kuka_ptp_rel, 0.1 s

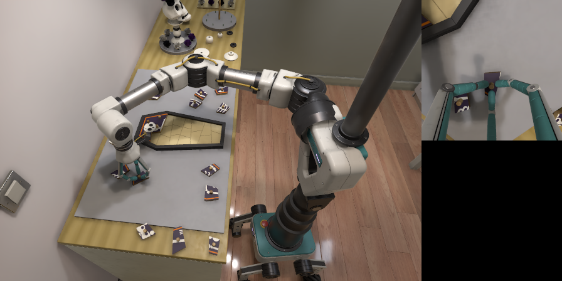R joints 94 30 -87 70 -92 93 123, 646 -111 38, 0 0 -100, -13 99 0, 16, tips 0 -14 200, 13 7 199, -12 7 200. Torso joints 290. Base. Camera 404 399 920, -4 -59 -80, -100 8 -1

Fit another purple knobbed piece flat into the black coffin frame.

PTP_REL {A1 -0.02, A2 0.03, A3 -0.01, A4 0.09, A5 -0.01, A6 -0.02, A7 0.07}
GRIP(7.3)
SET_thumb({thumb_x 0.0, thumb_y 1.5, thumb_z -0.5})
SET_index({index_x -2.2, index_y -1.6, index_z -1.0})
SET_middle({middle_x 2.4, middle_y -1.3, middle_z -1.0})
